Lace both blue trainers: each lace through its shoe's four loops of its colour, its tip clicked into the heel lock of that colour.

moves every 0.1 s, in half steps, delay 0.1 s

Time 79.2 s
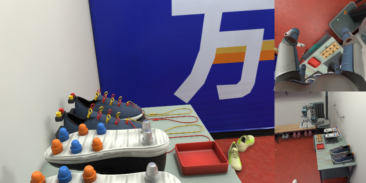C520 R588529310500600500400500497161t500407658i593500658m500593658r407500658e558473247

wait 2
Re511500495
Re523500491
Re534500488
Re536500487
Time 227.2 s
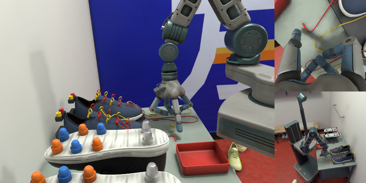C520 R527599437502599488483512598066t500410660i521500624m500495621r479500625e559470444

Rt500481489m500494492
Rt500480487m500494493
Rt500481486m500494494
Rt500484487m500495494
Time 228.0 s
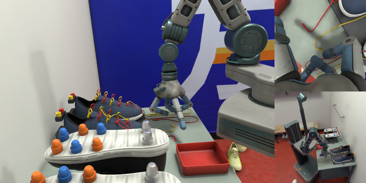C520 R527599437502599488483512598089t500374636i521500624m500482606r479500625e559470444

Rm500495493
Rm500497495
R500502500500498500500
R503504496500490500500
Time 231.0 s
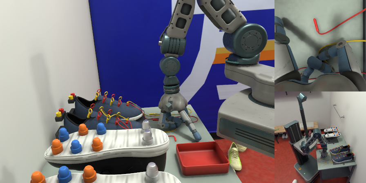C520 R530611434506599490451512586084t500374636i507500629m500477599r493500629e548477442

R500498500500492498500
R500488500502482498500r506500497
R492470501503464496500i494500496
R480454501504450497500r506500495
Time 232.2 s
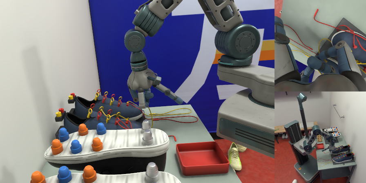C520 R501583436511599508402510514084t500374636i507500632m500477599r493500632e548471434

R401444503508438503500
R403448503508440503500
R411462498507440505500
R423482490507442505500
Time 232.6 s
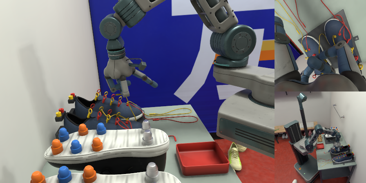C520 R479571436504599517405509470084t500374636i507500632m500477599r493500632e540473429

R446508479507450507500
R470530470505462505500
R487536462501476504500
R495532461
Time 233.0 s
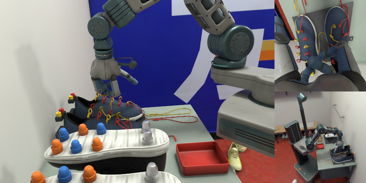C520 R467571432494598520422508438084t500374636i507500632m500477599r493500632e535476425

R493522461500498502500
R489514462e486516482
R490508470
R494504483
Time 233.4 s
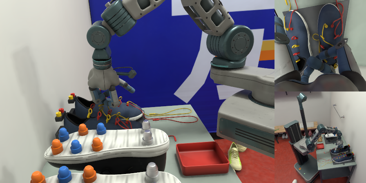C520 R465576424492598520425507434084t500374636i507500632m500477599r493500632e532478421

R497500492
hold
R500500500
hold
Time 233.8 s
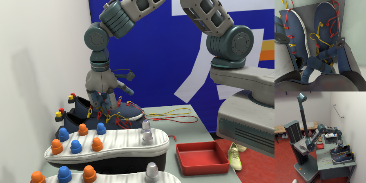C520 R465577421492598520425507434084t500374636i507500632m500477599r493500632e532479419

hold
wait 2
R494500497502498500500i496500497r504500497
R487500492502494500500
R483500488502494498500
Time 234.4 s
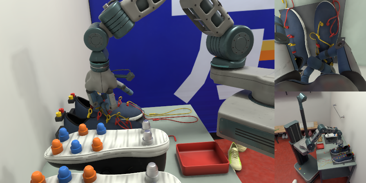C520 R464577421491598520426507434084t500374636i507500632m500477599r493500632e531479419

R481500487502496498500
R481500487502496500500
R485498488i498500498r502500498
R489498489499492506500
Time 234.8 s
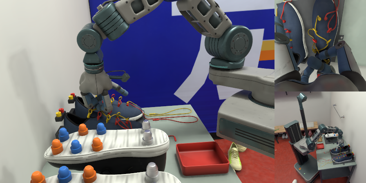C520 R460577418491597521428509431084t500374636i507500632m500477599r493500632e528481416

R489498491494484511500
R491498495490474517500
R491498495485470522500
R493498493481476522500
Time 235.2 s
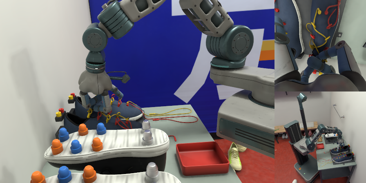C520 R457577416480597515438499422084t500374636i507500632m500477599r493500632e531480418

R493500491480486517500
R493504495482494512500
R494508497487498508500
R496508499491498505500r501500499
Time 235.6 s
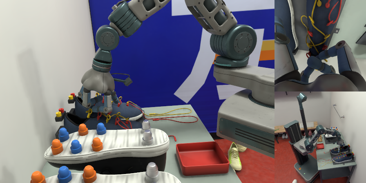C520 R455577414468595500446482418084t500374636i508500632m500477599r493500632e536478425

R498508500496498503500
hold
hold
Ri499500499
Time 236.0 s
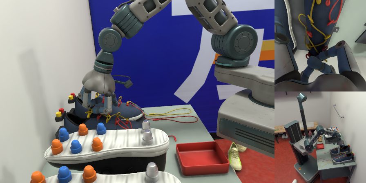C520 R455578414466594497447478418084t500374636i507500632m500477599r493500632e537478427

Ri504500503r500500501
Ri502500500r500500501
Ri504500503r499500500
Ri504500503r500500499
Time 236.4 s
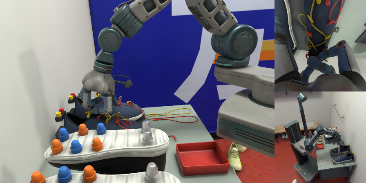C520 R455578414466594497447478418084t500374636i508500632m500477599r493500632e537478427

hold
Ri504500503
hold
Ri504500503
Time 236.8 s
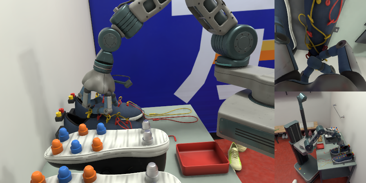C520 R455578414466594497447478418084t500374636i510500633m500477599r493500631e537478427

hold
hold
hold
Ri508500506
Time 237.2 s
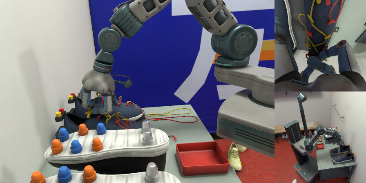C520 R455578414466594497447478418084t500374636i510500633m500477599r493500631e537478427

R500502502i511500507
hold
R501500504i511500507
R501494506i511500507
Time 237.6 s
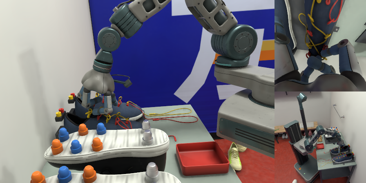C520 R455578414466594497447478418084t500374636i517500637m500477599r493500631e537478427

R505482505i512500506
R512470502502500498500i512500506
R515458494506502497500i512500505
R516452484513502494500i513500505
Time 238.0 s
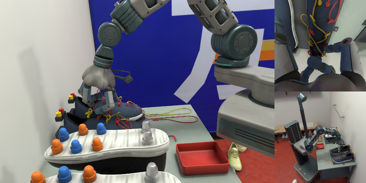C520 R456573415467594498447480418084t500374636i529500644m500477599r493500631e539476428

R507454475517504492500i513500504
R498460469517506490500i513500503
R491474473513506492500i509500503
R492488481509504495500i504500503
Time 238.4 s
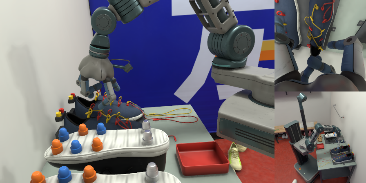C520 R457564410473596509444492418084t500374636i544500649m500477599r493500631e540473421

R495496491i502500503
R498498498502500498500i502500503
Ri503500502
Ri504500502
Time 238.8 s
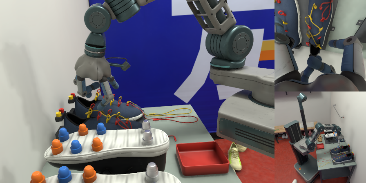C520 R457563408475596512443495418084t500374636i548500652m500477599r493500631e537474418

Rt500517514i487500492m500510510r490500495
Rt500558531i472500473m500534523
Rt500599527m500539526
Rt500602507m500530515r495500497
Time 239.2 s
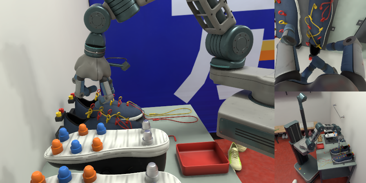C520 R457563408475596513443496418066t500410660i530500639m500494614r485500627e537474418

Rt500563495i495500492m500515506r495500498
Rt500527493i498500496m500506500
Rt500511496m500506501
Rt500509496
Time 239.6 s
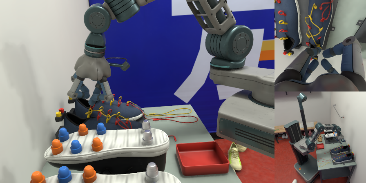C520 R457563408475596513443496418005t500492661i521500626m500516624r480500625e537474418

hold
Rt500492501m500495502
Rt500492501m500495502
Rt500492500m500495502
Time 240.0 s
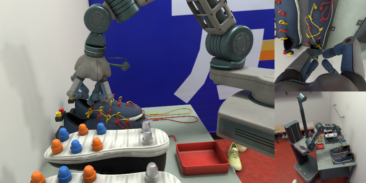C520 R457563408475596513443496418004t500495659i521500625m500518626r479500625e537474418

Rt500475508m500495502
Rt500473508m500495501
Rt500473507m500495501
Rt500472503m500494500
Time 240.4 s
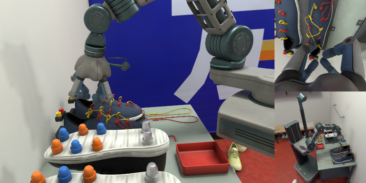C520 R457563408475596513443496418024t500469666i521500625m500512628r479500625e537474418

Rt500472501m500494499
Rt500472498m500493497
Rt500474496m500493496
Rt500476495m500493496
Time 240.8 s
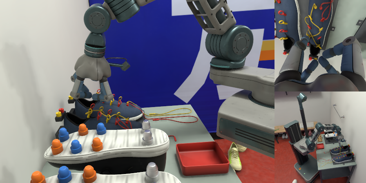C520 R457563408475596513443496418051t500435667i521500625m500505626r479500625e537474418

Rt500478493m500493495
Rt500484494m500493495
Rt500493496m500494500
Rt500487493m500494495
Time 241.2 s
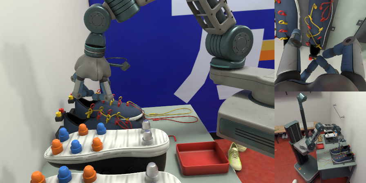C520 R457563408475596513443496418069t500409660i521500625m500497621r479500625e537474418

Rt500483491m500494494
Rt500480488m500494492
Rt500483489m500494493
Rt500487490m500494494
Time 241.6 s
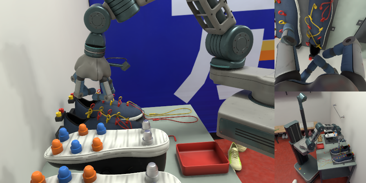C520 R457563408475596513443496418081t500390649i521500625m500490615r479500625e537474418

Rt500487489m500495494
Rm500495494
Rt500495495m500495494
Rt500498498m500495494
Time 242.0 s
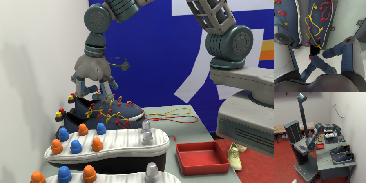C520 R457563408475596513443496418090t500375637i521500625m500483608r479500625e537474418

Rm500495494
Rm500495493
hold
hold
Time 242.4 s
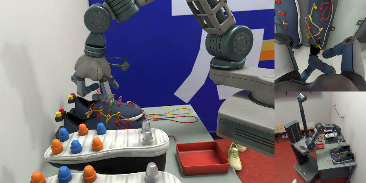C520 R457563408475596513443496418085t500374636i521500625m500478600r479500625e537474418

R498504500500500502500
R496510501
R494520503499502504500
R492526503499502506500
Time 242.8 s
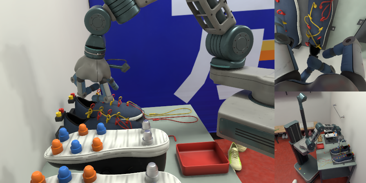C520 R456565408474596512442495418084t500374636i521500625m500476598r479500625e537474418

R490530503499502506500
R489530505499502506500
R489532505497502506500
R490530503497502506500
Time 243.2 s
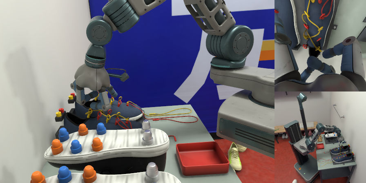C520 R454571409470595512441492419084t500374636i521500625m500476598r479500625e535476417

R492528503499502506500
R492524503
R494518503
R496514501
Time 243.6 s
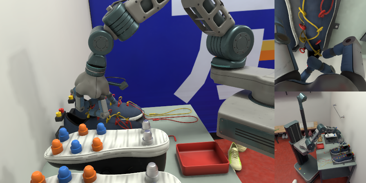C520 R452577410467594512441490420084t500374636i521500625m500476598r479500625e533479417

R496510499
R498506500
hold
hold
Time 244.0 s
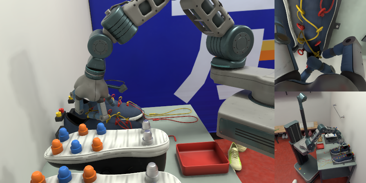C520 R451579410467594512441489420084t500374636i521500625m500476598r479500625e531480417

hold
Ri495500502r505500502
hold
Ri495500502r505500502
Ri495500502r505500502
Ri495500502r505500502
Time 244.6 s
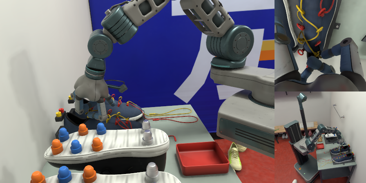C520 R451579410467594512441489420084t500374636i516500627m500476598r484500627e531480417

Ri495500501r505500501
Ri494500500r506500500
Ri494500498r506500498
Ri493500497r507500497
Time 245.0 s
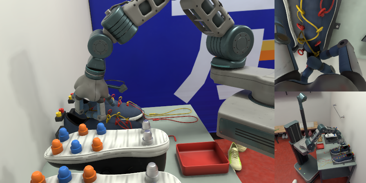C520 R451579410467594512441489420084t500374636i510500628m500476598r490500628e531480417

Ri493500496r507500497
Ri493500496r507500496
Ri493500495
hold
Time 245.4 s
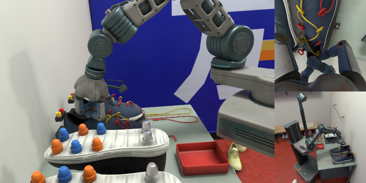C520 R451579410467594512441489420084t500374636i508500629m500476598r492500629e531480417

R498500498r507500494
R497500494
R494496487
R494490481
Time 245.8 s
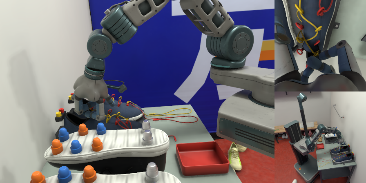C520 R450579409467594512441489420084t500374636i508500630m500476598r492500630e531480417

R499480478500498500500
R507472477500492500500
R525460481501480496500
R544450488503470494500
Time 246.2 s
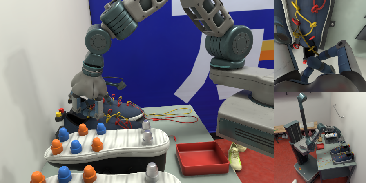C520 R451574404467594510444490418084t500374636i508500630m500476598r492500629e532479415

R559444494503460492500
R567440497503454490500
R567440497504452488500
R564442492506452489500
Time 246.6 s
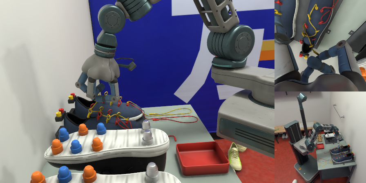C520 R464562403470595503471494404084t500374636i508500630m500476598r492500629e544471420

R554446487508452489500
R545446480507452491500
R541448477507452491500
R542448475507452491500
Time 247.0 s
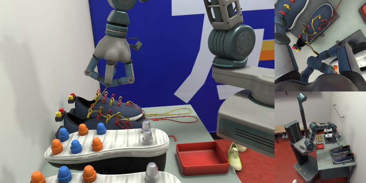C520 R475550400476597499506500400084t500374636i508500630m500476598r492500629e554466424

R540448473509452493500
R538450475511452495500
R539454477511452495500
R541462481511450495500
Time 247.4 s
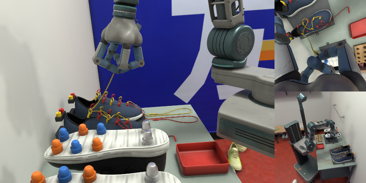C520 R484539394480598498541506409084t500374636i508500630m500476598r492500629e560463425

R539488493513440496500
R540520505515430496500
R542550518515420496500
R543568524516414498500
